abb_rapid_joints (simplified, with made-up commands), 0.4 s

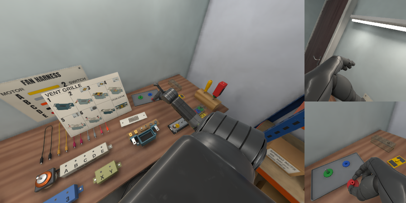R joints -8 33 14 115 15 -69 84, 439 -432 91, 53 31 -79, 40 -91 -9, 6, tips 15 32 125, 15 62 125, 7 44 66, -10 42 59, -21 40 54. L joints 65 35 -4 138 19 -110 90, 433 287 591, 89 -36 -28, -44 -84 -33, 96, tips 15 12 123, 21 -106 124, 4 -106 125, -13 -107 122, -28 -104 102. Torso joints 348. Base. Head -42 47. Camera 54 -54 639, 50 -46 -74, -68 -74 1
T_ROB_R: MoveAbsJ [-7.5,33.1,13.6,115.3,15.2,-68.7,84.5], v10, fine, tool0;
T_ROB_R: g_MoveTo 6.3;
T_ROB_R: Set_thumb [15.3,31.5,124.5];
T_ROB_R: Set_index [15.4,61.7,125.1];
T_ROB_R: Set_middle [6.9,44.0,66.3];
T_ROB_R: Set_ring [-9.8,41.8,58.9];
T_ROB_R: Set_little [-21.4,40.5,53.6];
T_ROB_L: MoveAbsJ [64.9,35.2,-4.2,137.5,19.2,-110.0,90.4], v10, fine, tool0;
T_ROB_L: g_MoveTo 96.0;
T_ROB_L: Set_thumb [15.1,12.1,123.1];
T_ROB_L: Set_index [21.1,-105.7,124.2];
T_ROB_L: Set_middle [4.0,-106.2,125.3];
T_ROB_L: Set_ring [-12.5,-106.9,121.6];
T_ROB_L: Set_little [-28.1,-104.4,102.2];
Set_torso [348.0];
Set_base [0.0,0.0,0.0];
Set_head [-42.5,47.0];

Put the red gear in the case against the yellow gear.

T_ROB_R: MoveAbsJ [-25.1,42.6,27.2,117.3,44.5,-57.1,65.1], v200, fine, tool0;
T_ROB_R: g_MoveTo 0.0;
T_ROB_R: Set_thumb [15.8,36.6,123.3];
T_ROB_R: Set_index [16.6,56.9,124.4];
T_ROB_R: Set_middle [6.8,44.1,65.9];
T_ROB_R: Set_ring [-10.7,41.7,58.3];
T_ROB_R: Set_little [-20.9,40.8,53.6];
T_ROB_L: MoveAbsJ [64.9,35.2,-4.2,137.5,19.1,-110.0,90.4], v10, fine, tool0;
T_ROB_L: Set_thumb [15.0,11.9,123.1];
T_ROB_L: Set_index [21.1,-105.6,124.2];
T_ROB_L: Set_ring [-12.6,-106.9,121.5];
Set_base [-0.1,-0.1,0.0];
Set_head [-42.4,47.0];
